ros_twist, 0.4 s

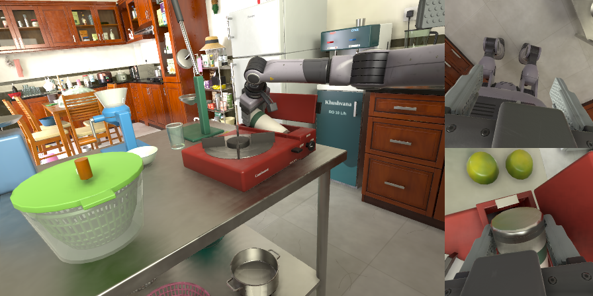R 508 -728 114, 10 -61 -79, -72 -59 37, 65. L 341 -17 350, 0 0 -100, 0 -100 0, 94. Camera 483 171 338, 16 -92 -35, -99 -12 -11

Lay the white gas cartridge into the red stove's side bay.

right_twist: {linear: {x: 0.000, y: 0.000, z: -0.001}, angular: {x: 0.00, y: 0.00, z: 0.00}}
right_gripper: {position: 0.080}
left_twist: {linear: {x: 0.000, y: 0.000, z: 0.000}, angular: {x: 0.00, y: 0.00, z: 0.00}}
left_gripper: {position: 0.094}
